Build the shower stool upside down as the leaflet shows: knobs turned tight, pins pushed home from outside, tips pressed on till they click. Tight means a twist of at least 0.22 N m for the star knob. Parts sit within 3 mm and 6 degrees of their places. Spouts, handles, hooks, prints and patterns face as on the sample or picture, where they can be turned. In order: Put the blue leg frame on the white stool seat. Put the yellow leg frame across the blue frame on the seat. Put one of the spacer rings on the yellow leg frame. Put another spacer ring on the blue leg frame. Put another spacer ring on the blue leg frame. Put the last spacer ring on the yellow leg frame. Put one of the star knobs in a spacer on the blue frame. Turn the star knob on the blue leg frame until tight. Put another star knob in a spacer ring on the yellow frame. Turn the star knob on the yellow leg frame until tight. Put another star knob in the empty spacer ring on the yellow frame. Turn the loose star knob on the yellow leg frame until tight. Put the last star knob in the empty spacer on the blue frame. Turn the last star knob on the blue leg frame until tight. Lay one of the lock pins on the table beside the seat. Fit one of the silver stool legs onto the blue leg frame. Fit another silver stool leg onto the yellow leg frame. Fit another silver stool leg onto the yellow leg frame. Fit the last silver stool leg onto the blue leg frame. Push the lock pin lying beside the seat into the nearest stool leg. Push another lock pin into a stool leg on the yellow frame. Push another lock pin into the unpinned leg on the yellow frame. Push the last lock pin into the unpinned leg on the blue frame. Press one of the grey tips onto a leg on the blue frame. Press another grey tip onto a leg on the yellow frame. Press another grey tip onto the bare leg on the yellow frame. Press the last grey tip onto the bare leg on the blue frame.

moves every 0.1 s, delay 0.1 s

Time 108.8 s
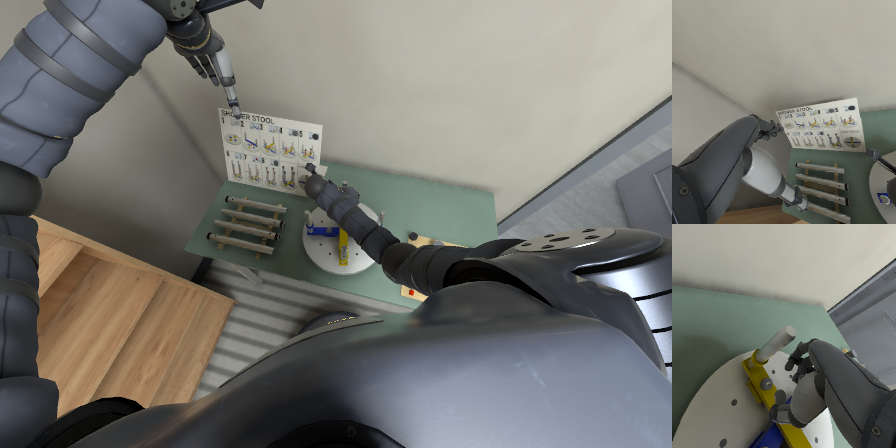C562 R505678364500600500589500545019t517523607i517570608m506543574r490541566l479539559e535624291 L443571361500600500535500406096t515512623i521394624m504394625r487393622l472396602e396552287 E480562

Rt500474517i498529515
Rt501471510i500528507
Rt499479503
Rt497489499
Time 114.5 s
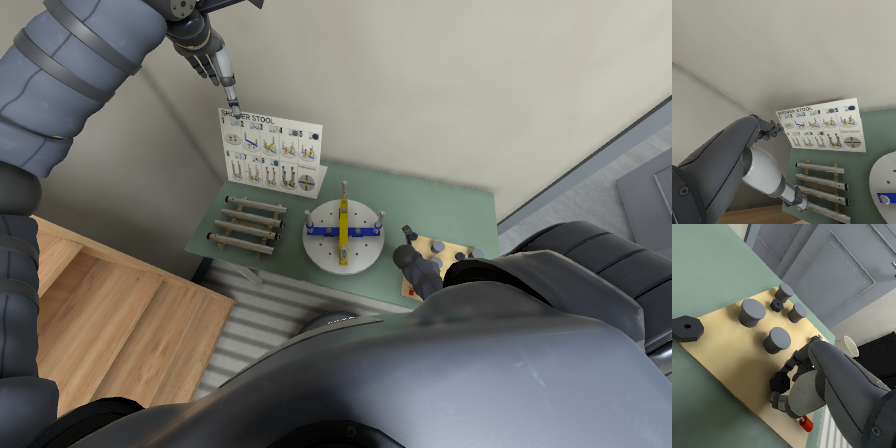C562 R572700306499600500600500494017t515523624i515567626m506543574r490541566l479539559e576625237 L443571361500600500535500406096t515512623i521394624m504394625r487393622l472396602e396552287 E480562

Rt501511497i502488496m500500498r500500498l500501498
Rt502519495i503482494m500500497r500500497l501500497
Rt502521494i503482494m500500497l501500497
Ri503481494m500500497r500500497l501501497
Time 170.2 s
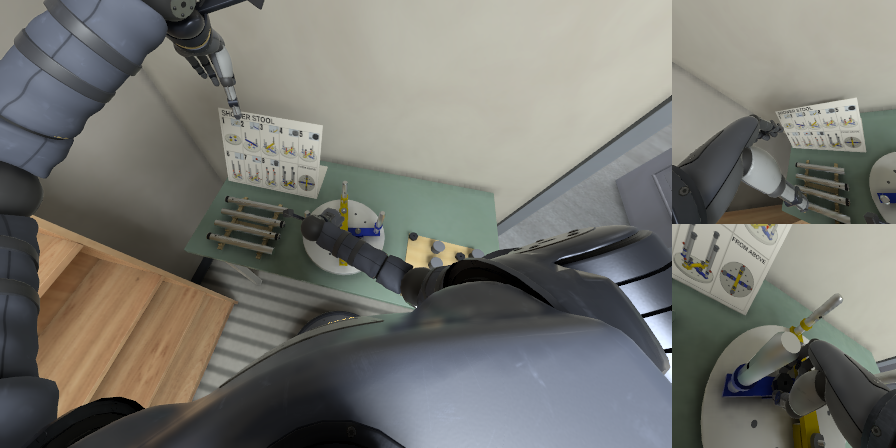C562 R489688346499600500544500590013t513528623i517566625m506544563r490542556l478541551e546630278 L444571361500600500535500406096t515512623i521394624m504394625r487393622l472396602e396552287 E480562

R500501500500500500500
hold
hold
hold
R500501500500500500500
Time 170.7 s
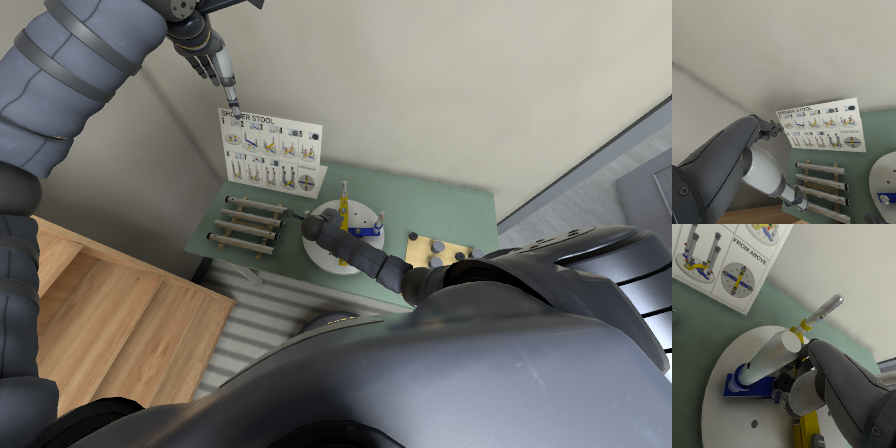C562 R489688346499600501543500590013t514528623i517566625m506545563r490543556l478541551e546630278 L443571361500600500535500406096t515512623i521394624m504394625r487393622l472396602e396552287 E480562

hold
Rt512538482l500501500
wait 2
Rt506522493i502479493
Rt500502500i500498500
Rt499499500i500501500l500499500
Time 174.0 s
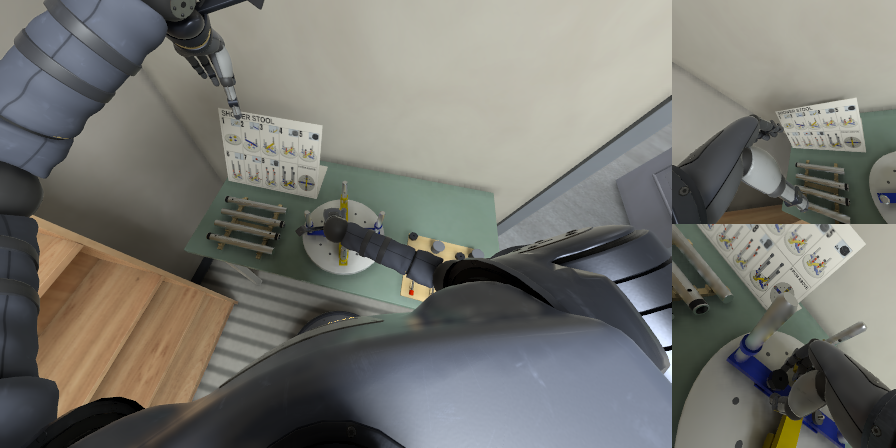C562 R491688345501600500490500599022t515522624i516573625m506543574r490540566l478539559e564627281 L443571361500600500535500406096t515512623i521394624m504394625r487393622l472396602e396552287 E480562

R497502502500498501500i499500500e500498506
R496502502
R498501501500502500500t500503501i500501500
R499500501500505500500t500501500i500496499
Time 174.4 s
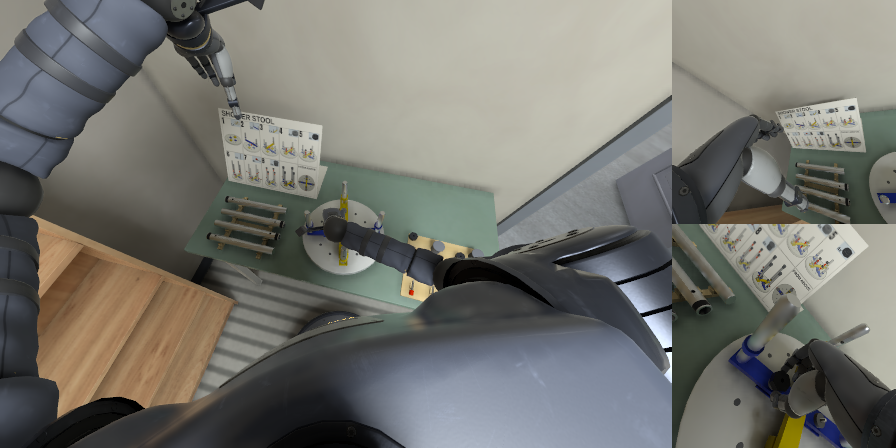C562 R490688345500600500488500599018t515525624i515572626m506544574r490540566l478539559e564627283 L443571361500600500535500406096t515512623i521394624m504394625r487393622l472396602e396552287 E480562

R500501500500505500500t501513497i502484497m500500498r500500498l501500499
R500501500500505500500t503528490i504471490m500500497r500500497l501500497
R499501500500505500500t505539482i506462482m500500497
R500501500500505500500i506464483m500500497r500500497l500500497
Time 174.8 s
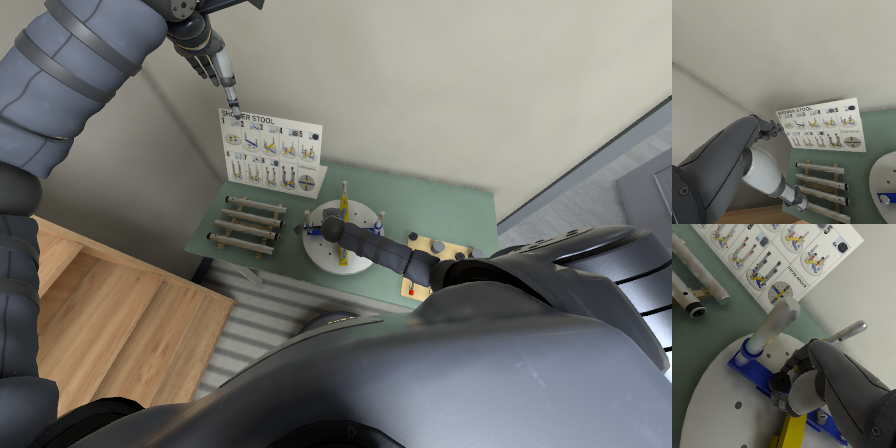C562 R490688345500600500496500600014t514527624i516568625m506544572r490540564l479539558e561628281 L443571361500600500535500406096t515512623i521394624m504394625r487393622l472396602e396552287 E480562

R500501500500506500500t507539482i506463482m500500497r500500497l500500498
R500501500500506500500m500500497l500500498
R500501500500506500500m500500497r500500497l501501498
R500501501500505500500
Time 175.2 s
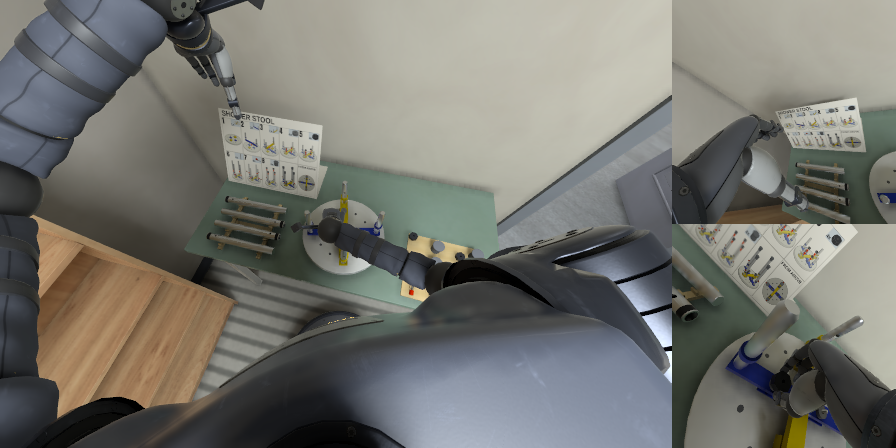C562 R490688345500600500504500600013t511528624i516567625m506544568r490540561l479540555e559629280 L443571361500600500535500406096t515512623i521394624m504394625r487393622l472396602e396552287 E480562

R501501500500505500500t510539482m500500497r500501497l500501498
R501501500500506500500
R501501500500506499500
R501501500500506499500t512539482m500501498r500501498l500501498
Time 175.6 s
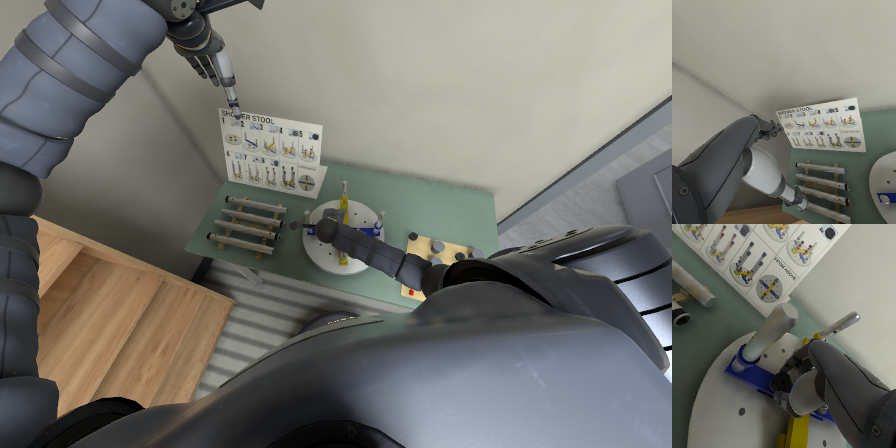C562 R490688345500600500510500599013t510528624i516567625m506544565r490541558l479541553e557629280 L443571361500600500535500406096t515512623i521394624m504394625r487393622l472396602e396552287 E480562

R501501500500506500500
R501501500500505500500
Rt514539482r499502499
hold
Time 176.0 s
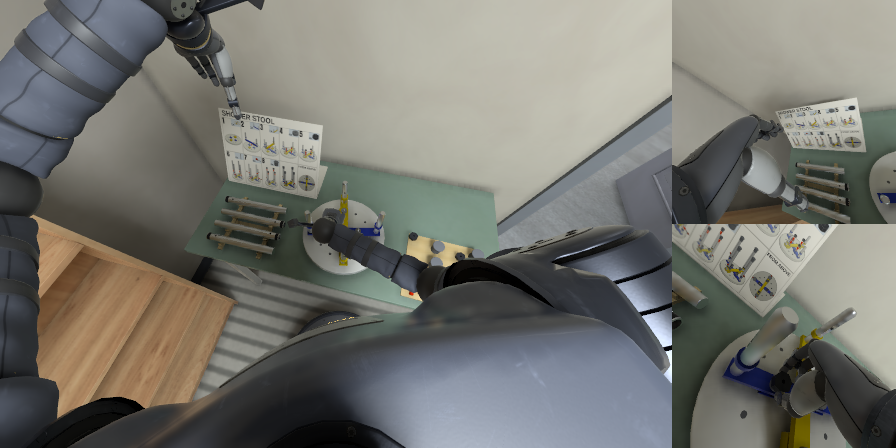C562 R490688345500600500517500599013t509528624i517567625m506545563r490542556l478542551e555629279 L444571361500600500535500406096t515512623i521394624m504394625r487393622l472396602e396552287 E480562

hold
Rt509523493i502478493
Rt501502500i500498500r500499500
Rt500499500i500501500
R501501500t500498500i499502500
Rt500497500i499503500
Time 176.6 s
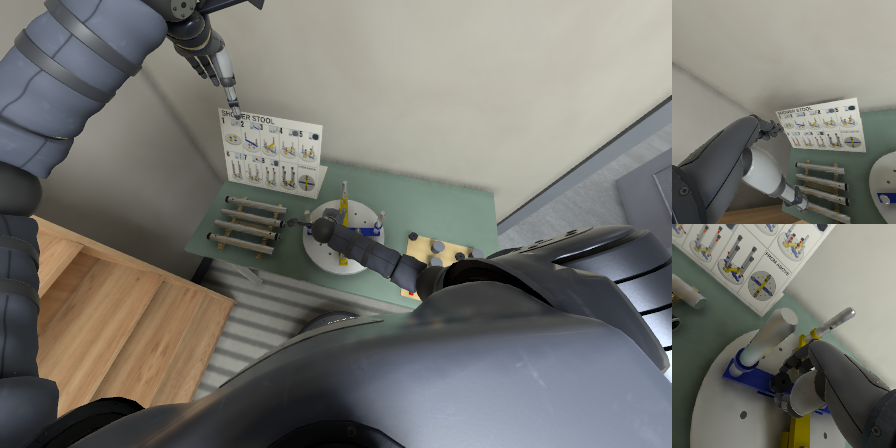C562 R490688345501600500518500598017t509525624i517570625m506545563r490542556l478542551e555629279 L444571361500600500535500406096t515512623i521394624m504394625r487393622l472396602e396552287 E480562

Ri500502500
Ri500502500
Rt503497500i500501500m500499504r500499502l500499501
Rt505498500i499499500m500499507r500499506l501498506
Rm500499507r500499505l500499504
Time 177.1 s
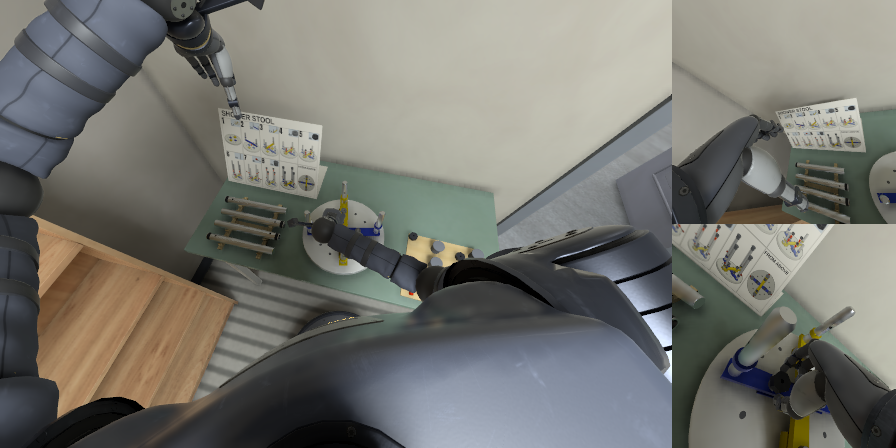C562 R490688345501600500518500598021t509523624i517572625m506544564r490542556l478542551e554630279 L443571361500600500535500406096t515512623i521394624m504394625r487393622l472396602e396552287 E480562

Rt503500500i498500500m500500506l500499503
Rm500500504r500500502l500500502
Rr500500502
R500501500500499500500t501500500r500500502
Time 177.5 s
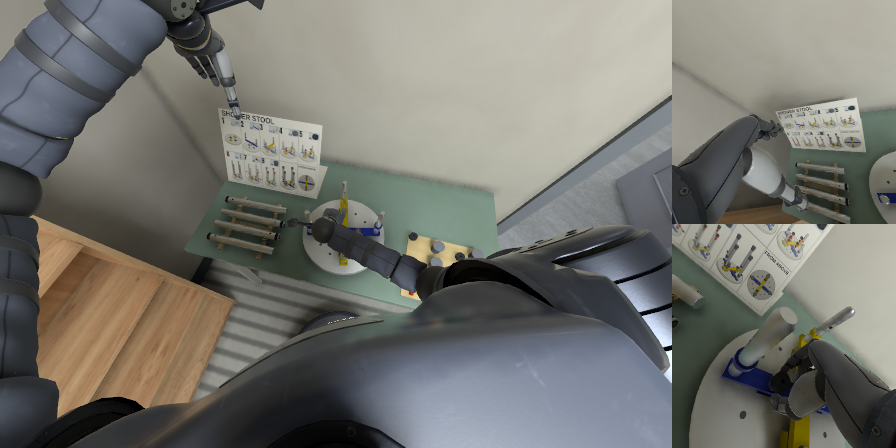C562 R490688345500600500518500598021t514521624i515572625m506543573r490541562l478540557e554630279 L443571361500600500535500406096t515512623i521394624m504394625r487393622l472396602e396552287 E480562

R500501500500496500500m500500501r500500502l500500502
R500501500500493500500r500500502
R500500500500491501500r500500502
R500500500500491501500l501500501
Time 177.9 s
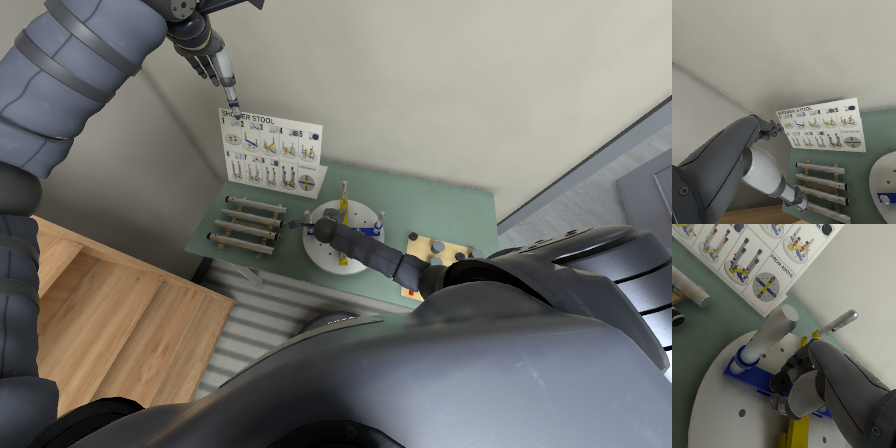C562 R490688345501600500511500599021t515521624i515572625m506543574r490541564l478540558e556629279 L443571361500600500535500406096t515512623i521394624m504394625r487393622l472396602e396552287 E480562

R499501500500492501500r500499501
R500501500500495500500
Rl500499501
hold
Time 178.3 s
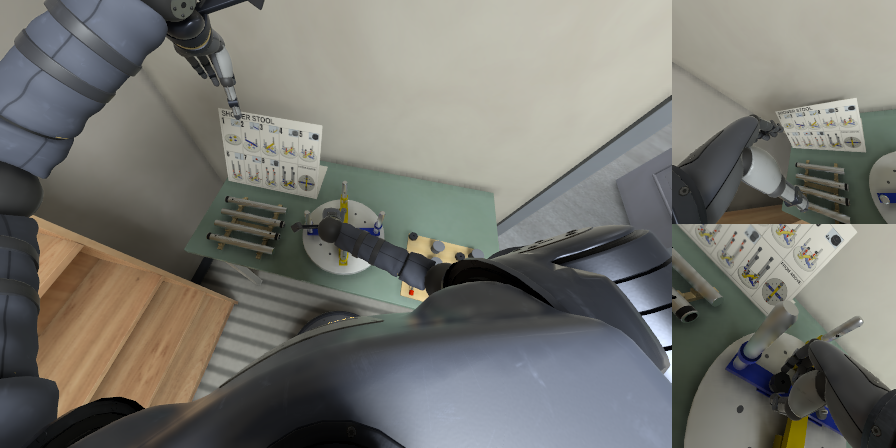C562 R490688345500600500502500600021t515521624i515572625m506543574r490540566l478539560e560629280 L443571361500600500535500406096t515512623i521394624m504394625r487393622l472396602e396552287 E480562

hold
Rt500504500i500495500
hold
Rt500504500i500495500
Rt500501500i500498500
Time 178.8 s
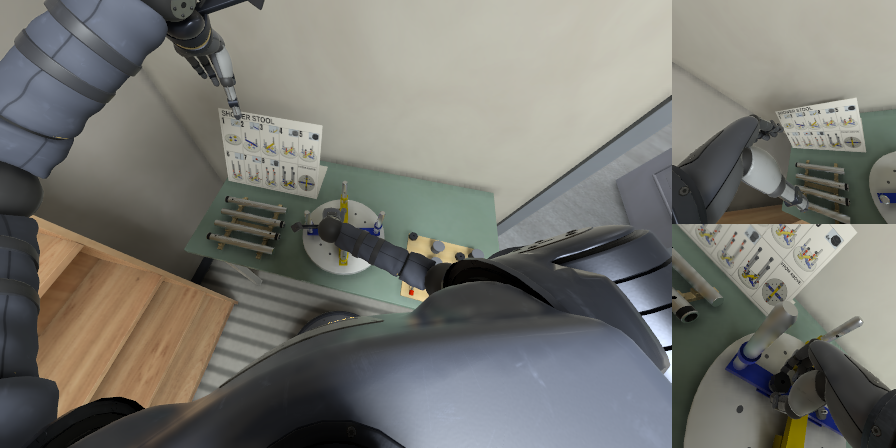C562 R490688345500600500502500600016t515525624i515568625m507543573r490540565l479540558e560629280 L443571361500600500535500406096t515512623i521394624m504394625r487393622l472396602e396552287 E480562

Rt501508499i501492498m500500499r500501499l501501498
Rt501514497i502485496m500500497r500500497
Rt502517496i503483495l501500497
Rt502517495i503483495m500500497r500500497l501500497
R500501500i502483495m500500497r500500497
Rm500500497r500500497l500500498
Rm500500497r500500497l500500498
hold
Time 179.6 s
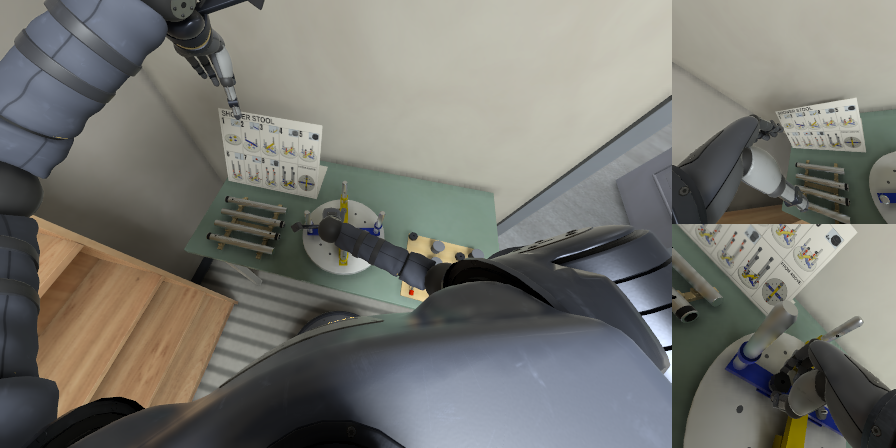C562 R490688345500600500502500600015t514525624i515567625m507543567r490540560l479540554e560629280 L443571361500600500535500406096t515512623i521394624m504394625r487393622l472396602e396552287 E480562

Rm500500497r500501497l500501498
hold
hold
Rm500501498r500501499l500501498
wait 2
Rm500501499r499501499
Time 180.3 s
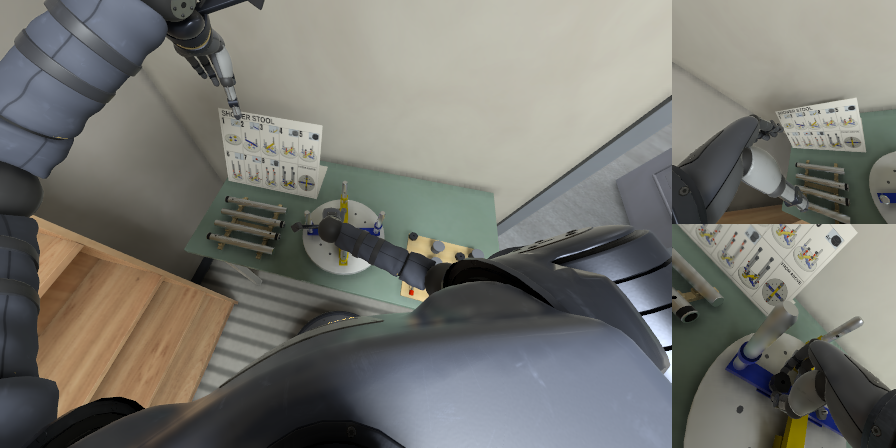C562 R490688345500600500502500600016t514525624i515567625m507545563r490542556l478541551e560629280 L443571361500600500535500406096t515512623i521394624m504394625r487393622l472396602e396552287 E480562

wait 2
Rt501511497i502489497m500499501r500499501l500500501
Rt500497500i500503500m500499503r501499502l500499502
Rt498495500i501505500r501499503
Rt493497500i507503500m500500503r500500503l501499502
Rt486502500i513498500m500500502
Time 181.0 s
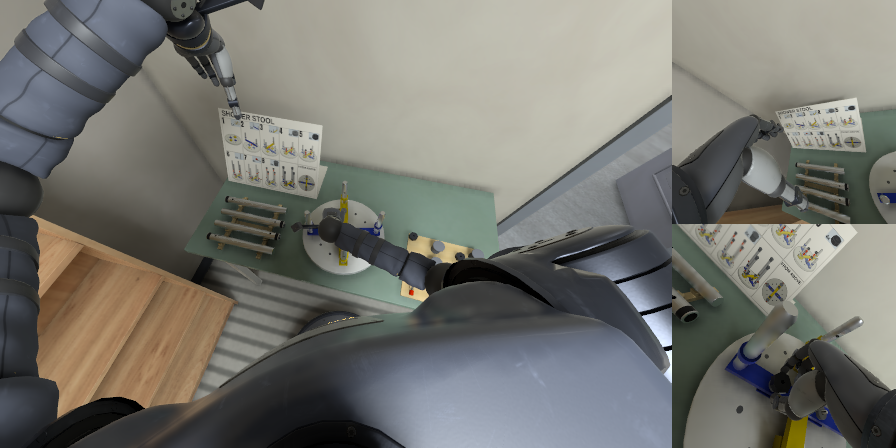C562 R490688345500600500502500600021t512521624i517571625m507544566r491541559l478540553e560629280 L443571361500600500535500406096t515512623i521394624m504394625r487393622l472396602e396552287 E480562

Rt483507500i516493500m500500502r500500502l501500502
Rt488510500i512491500m500500502
Rt498511500i503490499
Rt509515499i494486497r500500501
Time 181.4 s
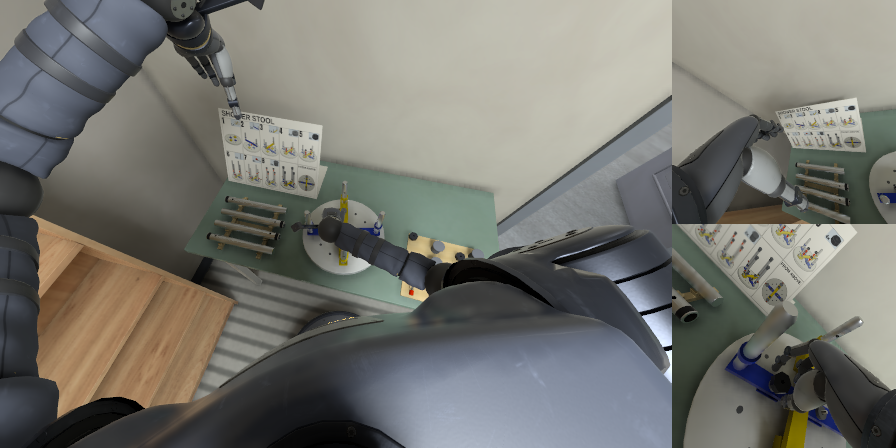C562 R490688345500600500502500600008t496530624i533562625m507544568r491541561l479540555e560629280 L443571361500600500535500406096t515512623i521394624m504394625r487393622l472396602e396552287 E480562

Rt514517498i490483494m500500501l500500501
Rt515511500i492487496
Rt515510499r500500501
Rt515510499i492488495
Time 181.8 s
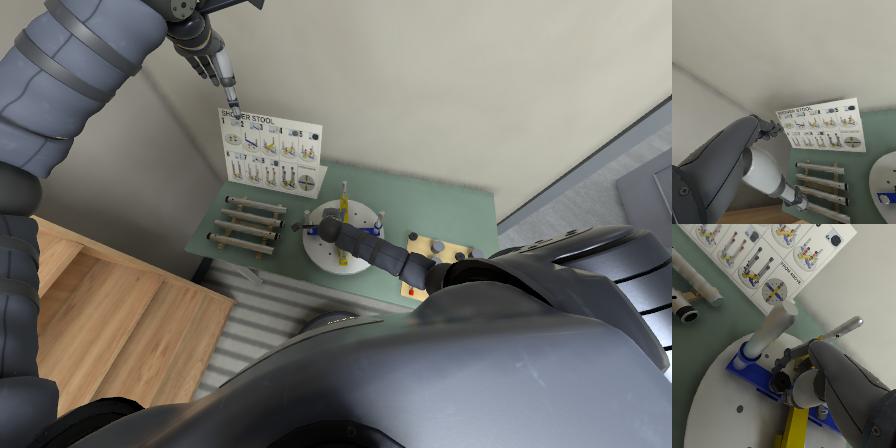C562 R490688345500600500501500600004t499533624i530560625m507544569r491541562l479540556e560629280 L443571361500600500535500406096t515512623i521394624m504394625r487393622l472396602e396552287 E480562

Rt516511498
Rt516511497i492487494m500500501
Rt518512497i493487494
Rt518512497i492487494
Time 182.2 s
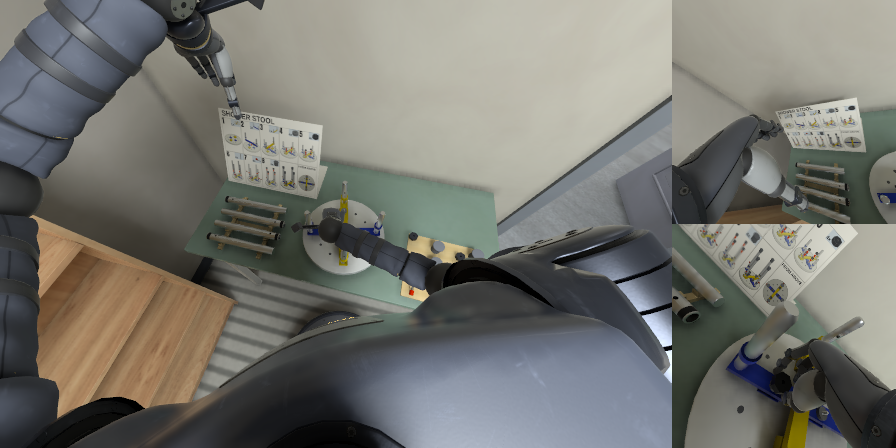C562 R490688345499600500501500600006t498532623i527561625m507544570r491541563l479540556e560629280 L444571361500600500535500406096t515512623i521394624m504394625r487393622l472396602e396552287 E480562

hold
Rt518513497i494487494
Rt509496501i498504500
Rt508493501i499507500
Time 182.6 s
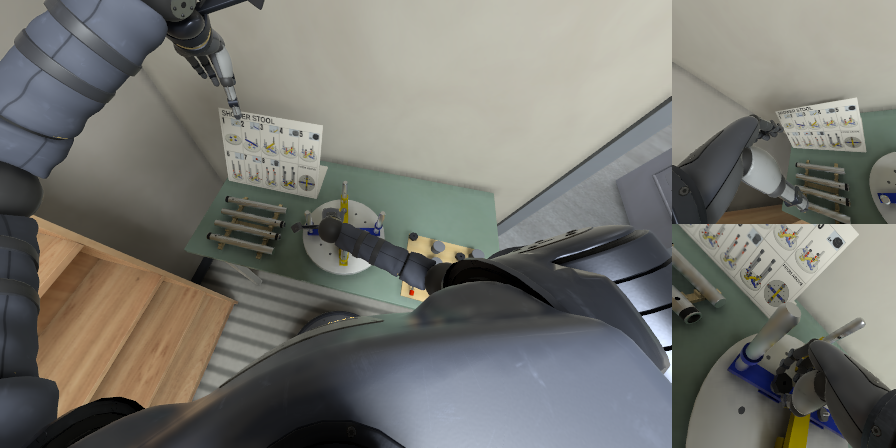C562 R489688345499600500500500600010t499529622i522564624m507544570r491541563l479540556e560629280 L444571361500600500535500406096t515512623i521394624m504394625r487393622l472396602e396552287 E480562

Rt507493502i500507501
Rt501497501i503503500
Rt494502500i507498500
Rt491506500i510495500
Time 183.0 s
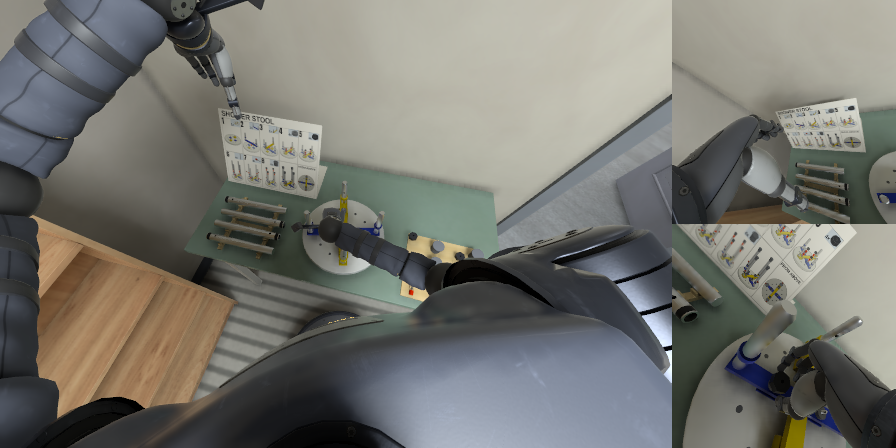C562 R490688345500600500502500600019t503523624i525570625m507544570r491541563l479540556e559629280 L443571361500600500535500406096t515512623i521394624m504394625r487393622l472396602e396552287 E480562

Rt491507500i509493500
Rt497508500i503492499
Rt506512500i496488498
Rt513516499i491484496
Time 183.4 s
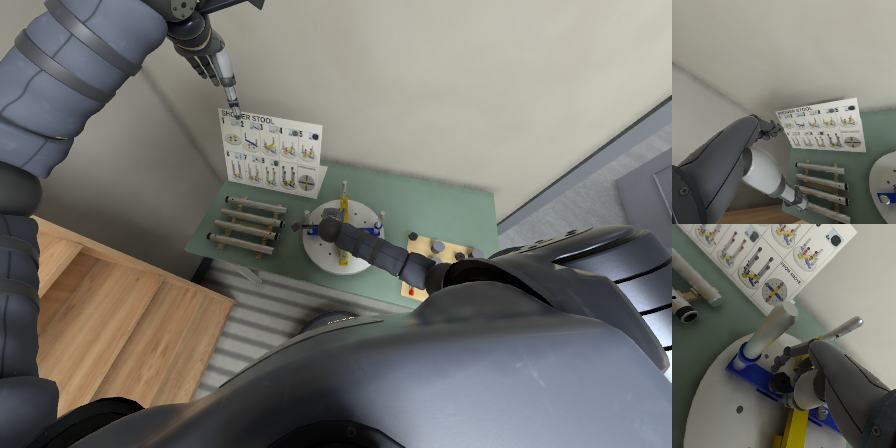C562 R490688345500600500502500600005t497532624i532560624m507544570r491541563l479540556e559629280 L443571361500600500535500406096t515512623i521394624m504394625r487393622l472396602e396552287 E480562

Rt516511500i492487496
hold
Rt515510499i493488495
hold
Rt515511498i493488495
Ri493488495
Rt516511498
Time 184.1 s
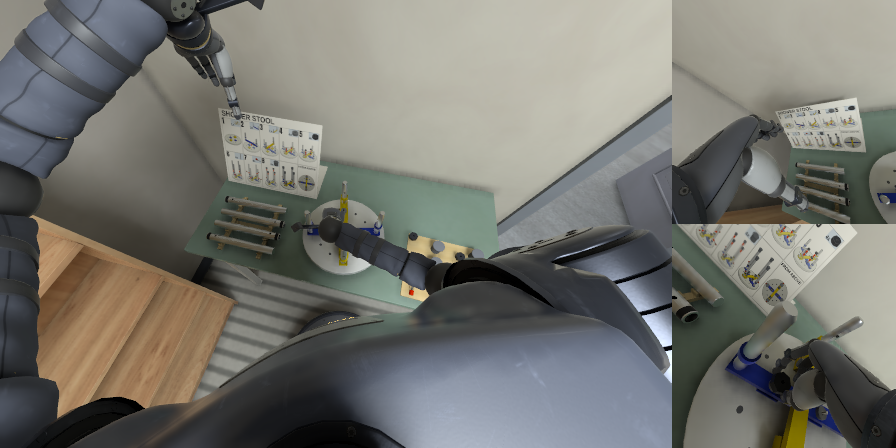C562 R490688345499600500501500600005t499533623i528561625m507544570r491541563l479540556e560629280 L443571361500600500535500406096t515512623i521394624m504394625r487393622l472396602e396552287 E480562

Ri493488495
Rt517511498
Rt513514497i494486494
Rt511508499i497492497
Rt506497501i500502499
Rt504492501i502507500
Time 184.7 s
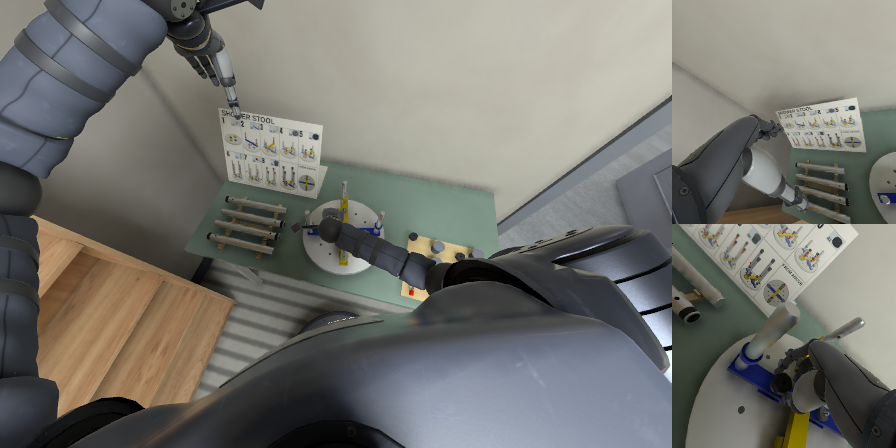C562 R490688345499600500501500600006t497532622i525562625m507544570r491541563l479540556e560628280 L444571361500600500535500406096t515512623i521394624m504394625r487393622l472396602e396552287 E480562

Rt506492501i500507500
Rt507493501i495506500
Rt510495500i492504500
Rt510496500i490503500
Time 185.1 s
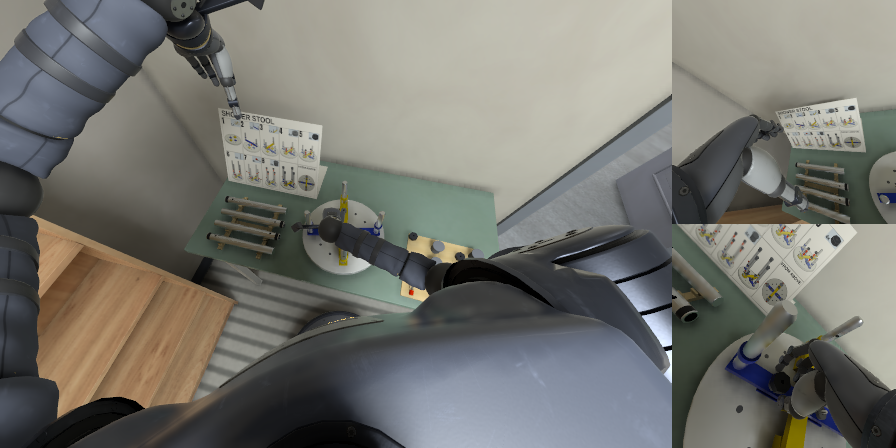C562 R490688345500600500502500600019t505523624i523570625m507544570r491541563l479540556e559629280 L443571361500600500535500406096t515512623i521394624m504394625r487393622l472396602e396552287 E480562

Rt499501500i501500500
Rt502500501i498501501m500500503r500500502l500500501
Rt504500501i497501501m500500504r499500502l500500502
Rt506501500i495503500r499499503l500499504
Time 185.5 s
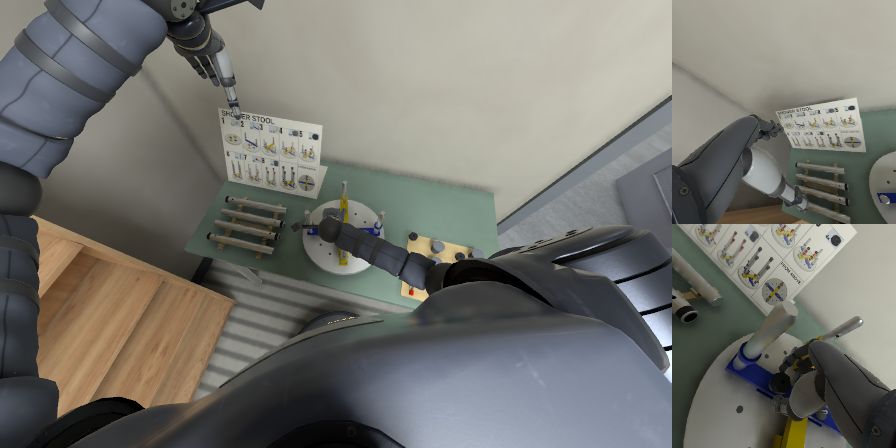C562 R490688345500600500502500600021t510522624i519572625m507544572r491541564l479540556e560629280 L443571361500600500535500406096t515512623i521394624m504394625r487393622l472396602e396552287 E480562

Rt503506500i497496500
Rt501505500i499495500
Ri500495500
Rt500498500i500494500
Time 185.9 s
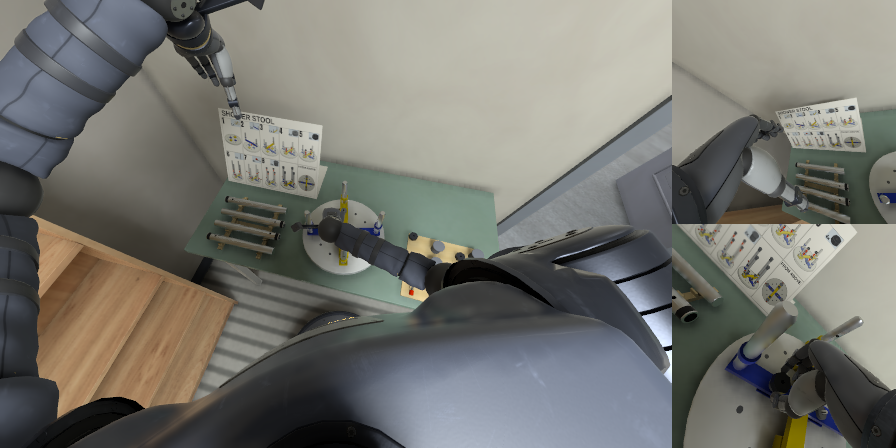C562 R490688345500600500502500600017t515524624i515570626m507544574r490540566l478539560e560629280 L443571361500600500535500406096t515512623i521394624m504394625r487393622l472396602e396552287 E480562

Rt501500500i500498500
Rt503525492i504475491m500500499r500501498l501500498
Rt506546478i509457476m500500497r500500497
Rt509556465i512448462l501500497
Ri512449463m500500497r500500497l501500497
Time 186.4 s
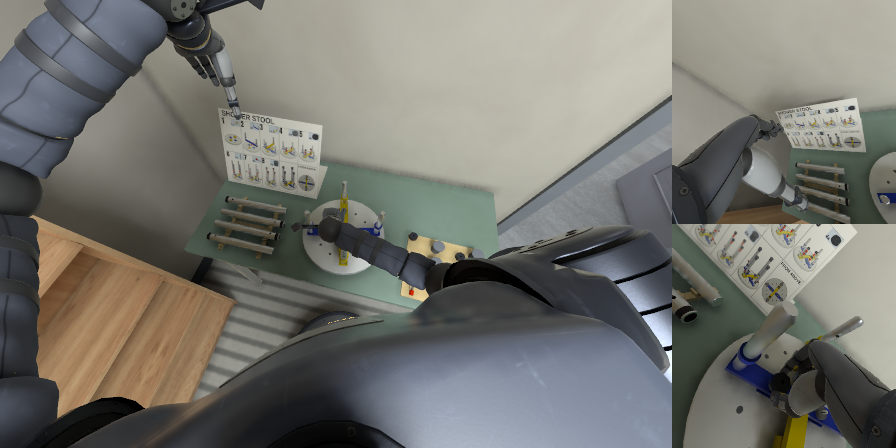C562 R490688345500600500502500600014t515526624i515566625m507544572r490540564l479539558e560629280 L443571361500600500535500406096t515512623i521394624m504394625r487393622l472396602e396552287 E480562

Rm500500497r500500497
Rm500500497r500500497l501500498
Rt509550467m500500497r500500497l500500498
R500499503
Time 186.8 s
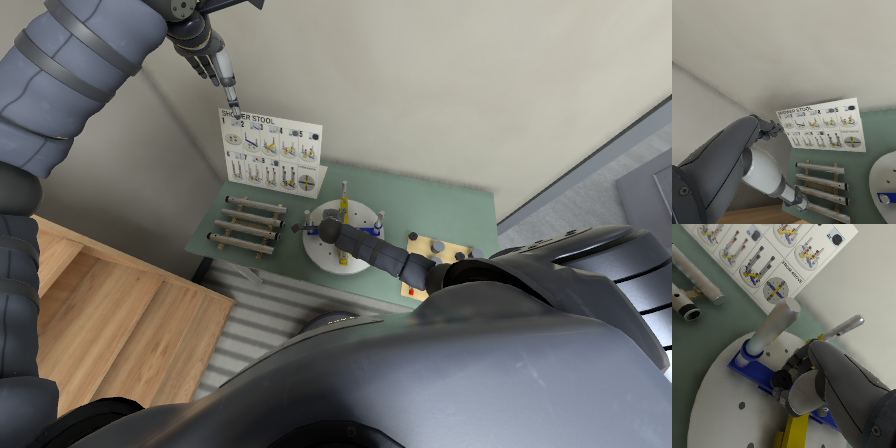C562 R490688345500600499501501600011t515532623i515571624m507544568r490540560l479539555e560629280 L443571362500600500535500406096t515512623i521394624m504394625r487393622l472396602e396552287 E480562

Rm500500497r500501497l500501498
R500499502
Rm500500497l500501498
R500499503500500500500
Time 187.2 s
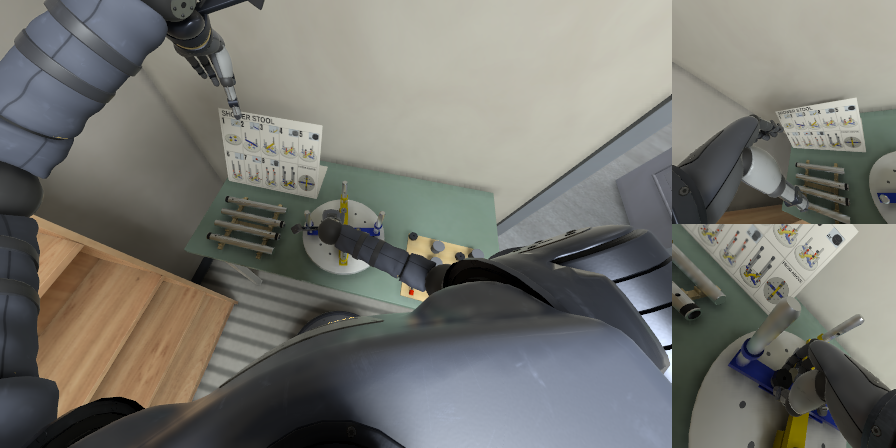C562 R490688344500600500501500600010t515534622i515573624m507544564r490541558l478541552e560629280 L443571362500600500535500406096t515512623i521394624m504394625r487393622l472396602e396552287 E480562

R500499503m500501498r500501499l500501499
R500499502
hold
Rr500501499l500501499
hold
R500499502
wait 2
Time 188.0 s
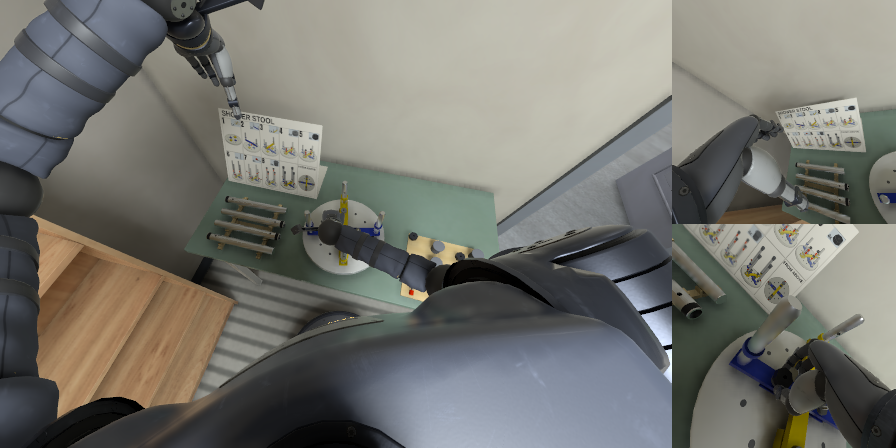C562 R490688343500600499501501600010t515535622i514575624m507545563r490542556l478542551e560629279 L443571361500600500535500406096t515512623i521394624m504394625r487393622l472396602e396552287 E480562

R501499502
hold
R500499502
hold
hold
R500499502
hold
R500499501
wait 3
R500499502500502500500
R500499502500504500500
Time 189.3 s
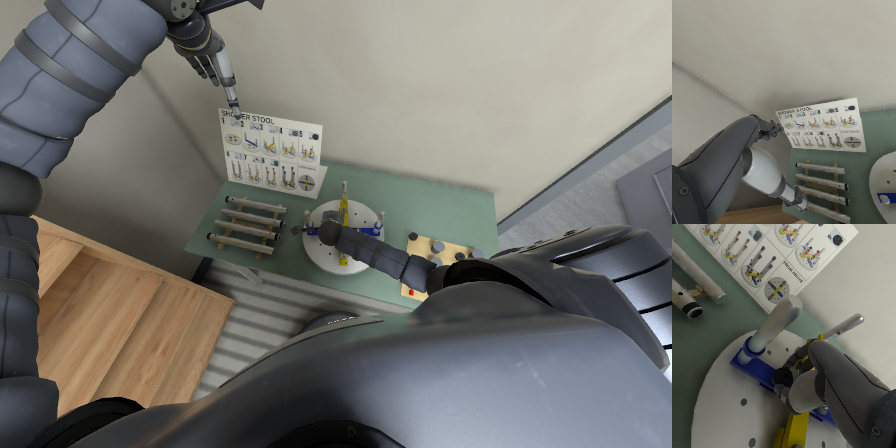C562 R490688343500600500502500600009t515536622i514576624m507545563r490542556l478542551e560629279 L443571361500600500535500406096t515512623i521394624m504394625r487393622l472396602e396552287 E480562

R500499502500504500500
R501499502500504500500
R501499502500505500500
R501499502500505500500
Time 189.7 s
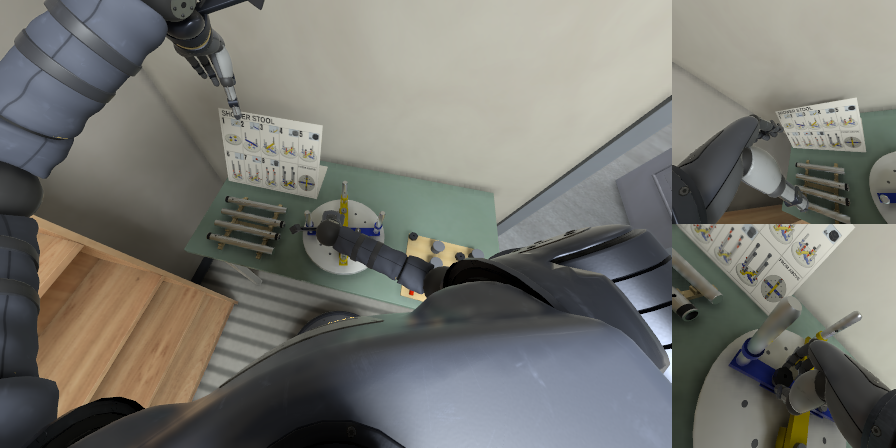C562 R490688343500600500507500600009t514536622i515576624m507545563r490542556l478542551e558629278 L443571361500600500535500406096t515512623i521394624m504394625r487393622l472396602e396552287 E480562

R501499502500505500500
R501499502500505500500
R501499502500505500500
R502499502500505500500
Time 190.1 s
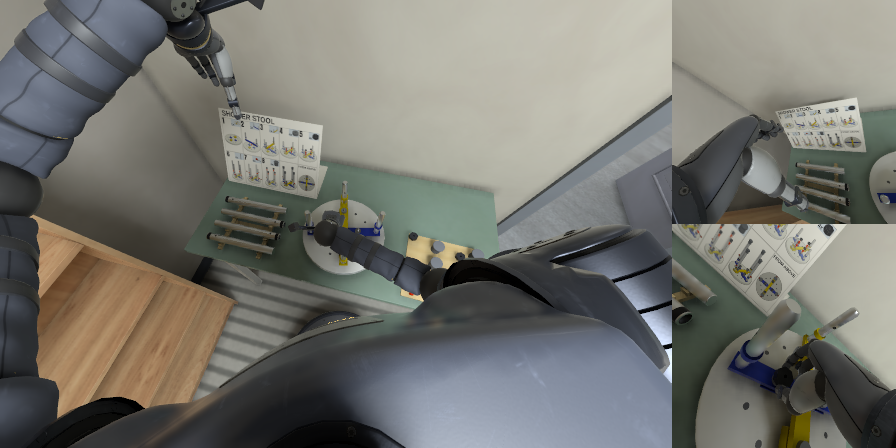C562 R490688343500600500513500599009t512537622i515576624m507545563r490542556l478542551e556630277 L444571361500600500535500406096t515512623i521394624m504394625r487393622l472396602e396552287 E480562

R502499502500505500500
R502499502500505500500
R502499502500505500500
R502499502500505499500
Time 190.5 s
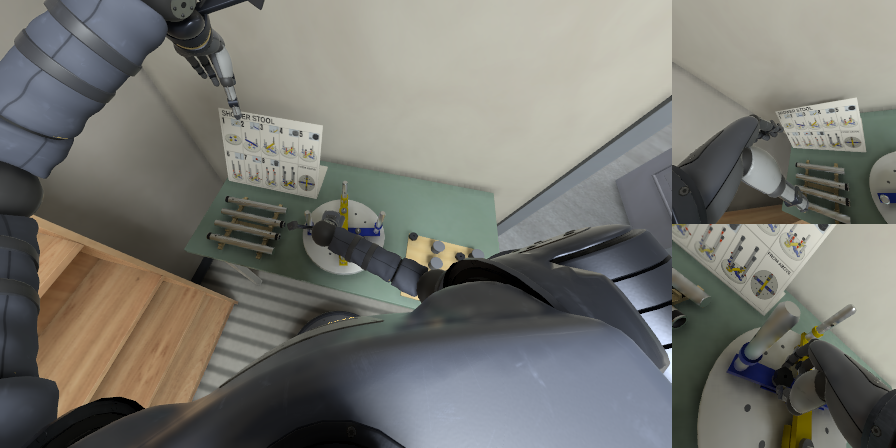C562 R490688343499600500518500598009t511537622i516576624m507545563r490542556l478542551e555630277 L444571361500600500535500406096t515512623i521394624m504394625r487393622l472396602e396552287 E480562

R503499502500505499500
R503499502500504500500
R503499502500503500500t514544468r499501500
hold
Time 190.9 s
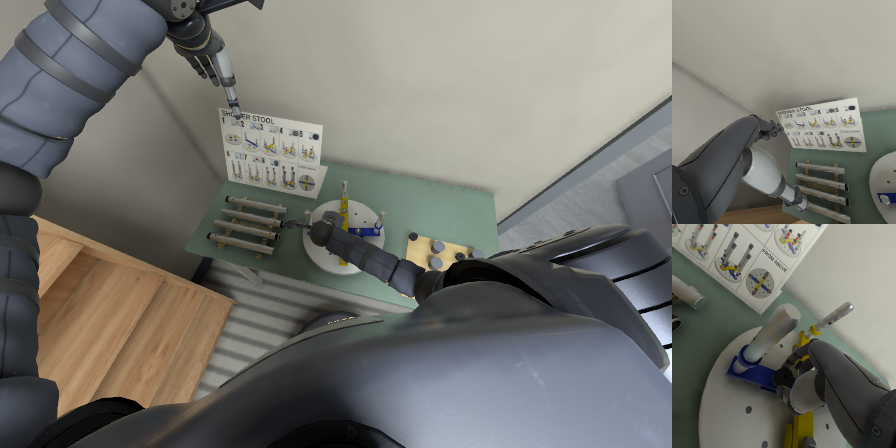C562 R490688343499600500522500597009t510537621i516576624m507545563r490542556l478542551e553630276 L444571361500600500535500406096t515512623i521394624m504394625r487393622l472396602e396552287 E480562

R503499502500503500500
hold
Rt515544468i511440465
R503499502499503499500
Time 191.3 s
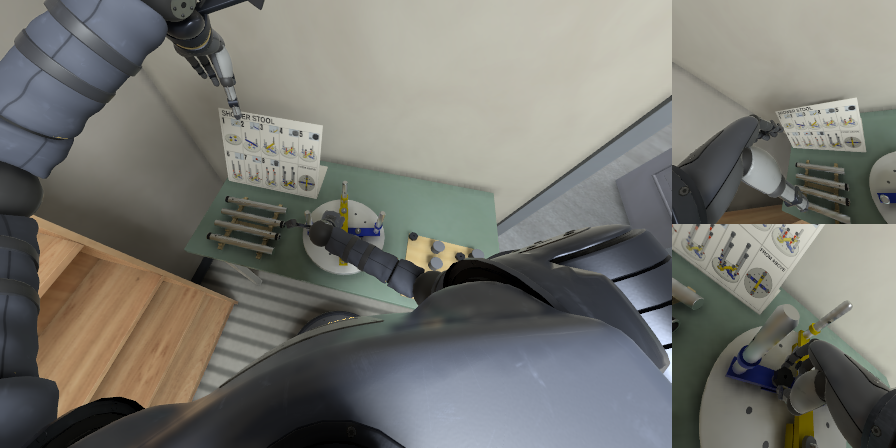C562 R489688343499600500524500597009t511537621i517576624m507545563r490543556l478542551e553630276 L444571361500600500535500406096t515512623i521394624m504394625r487393622l472396602e396552287 E480562

hold
R503499501500503500500t516545468i512440465
R501501500500500500500
hold
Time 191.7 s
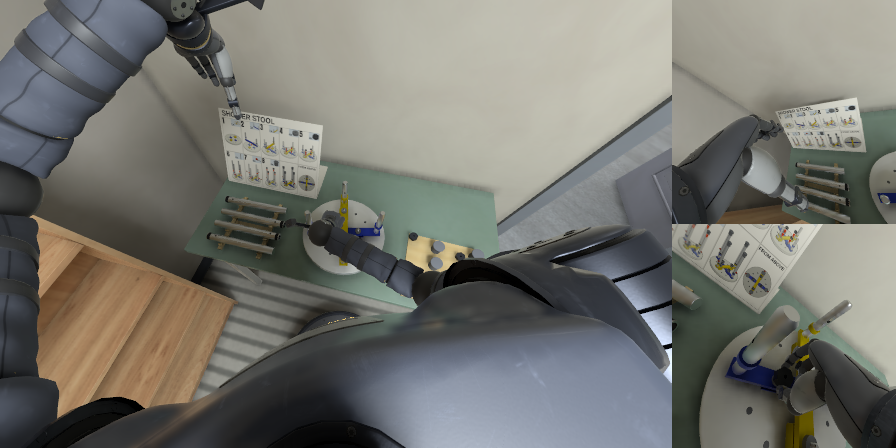C562 R489688343499600500524500597009t511537622i516576624m507545563r490543556l478542551e552630276 L444571361500600500535500406096t515512623i521394624m504394625r487393622l472396602e396552287 E480562

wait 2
Rt517544467
Rt511530484i505457485
Rt502506498i500492499
Rt500499500i500501500
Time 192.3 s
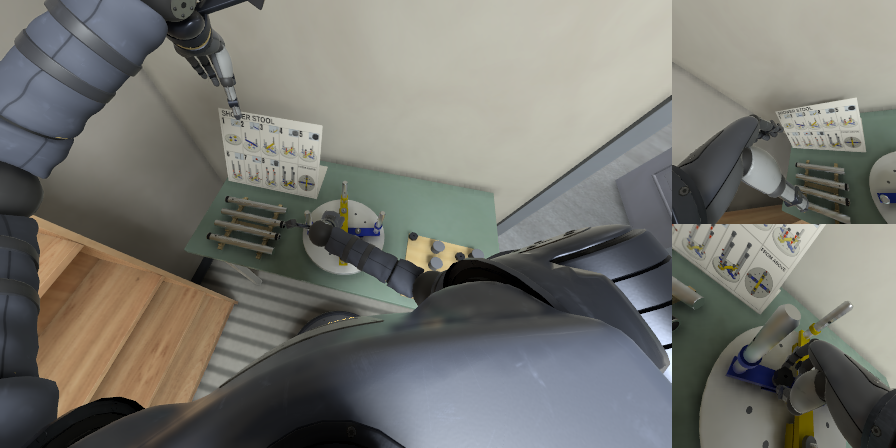C562 R489688343499600500524500597009t511536622i517575624m507545563r490543556l478542551e552630276 L444571361500600500535500406096t515512623i521394624m504394625r487393622l472396602e396552287 E480562

Rt500499500i499504500
Rt501499500i499505500
Rt501493500i499507500m500499502r500499501l500499501
Rt503481501i499509500m500499505r500498504l501497503
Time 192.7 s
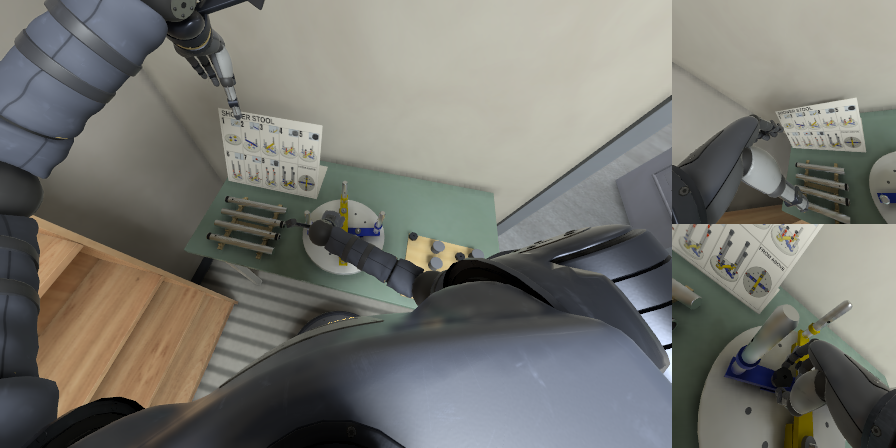C562 R489688343500600500525500597015t511533622i516580624m507545563r490543556l478542551e552630276 L443571361500600500535500406096t515512623i521394624m504394625r487393622l472396602e396552287 E480562

Rt503483502i499505501m500498507r500499504l501497504
Ri500500501m500499507r500499507l501499505
Rt502497501i500495501m499500506l501500503
Rt501499500i500494500r500499505
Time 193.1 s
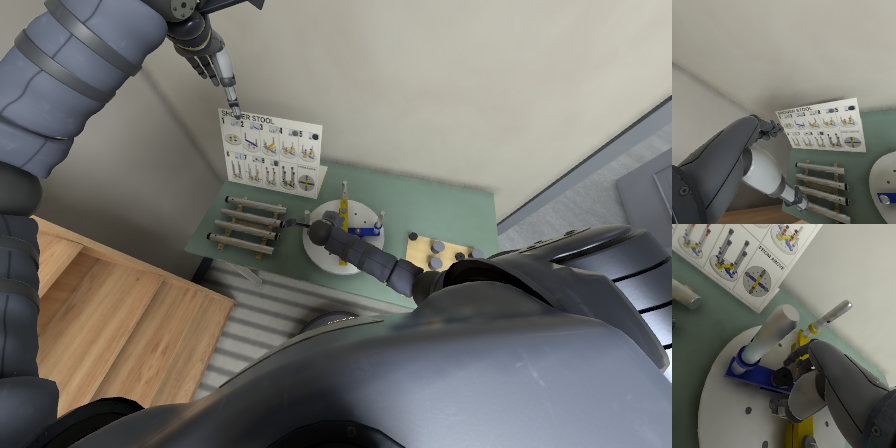C562 R489688343500600500525500597034t514515624i515585625m507543571r490541562l478539556e552630276 L443571361500600500535500406096t515512623i521394624m504394625r487393622l472396602e396552287 E480562

Rt501500500i500494500r500500502l500500502
Rm500500501r500500502
Rl500500502
hold
Rl501500501
